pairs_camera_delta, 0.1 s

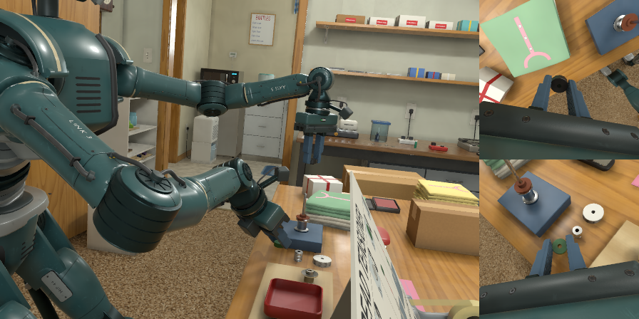R 85 168 939, 48 65 59, 63 21 -75, 23. L 192 -3 1184, -8 98 20, -83 4 -56, 26. Base. Camera 380, 9 -98 -19

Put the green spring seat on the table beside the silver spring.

R: position x=-2 y=+20 z=+3 rotation rx=-0.1 ry=-0.1 rz=+0.0 grip=-23 | L: position x=+0 y=+0 z=+0 grip=-13 | base forward=+0 left=+0 turn_left=+0.0
